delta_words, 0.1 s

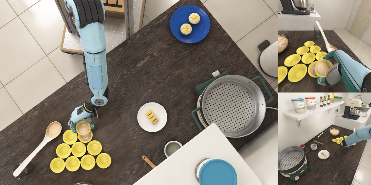R -286 1377 12, 6 85 -52, -99 -1 -14, 59, tips 15 11 124, 24 88 126, 6 82 125, -10 41 61, -21 40 55. Camera 1434, -2 99 13, 100 2 0

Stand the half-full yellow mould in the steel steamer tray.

R right 0 tipnear 2 close 15t500503500i500498500m500498500r500500500l500500500
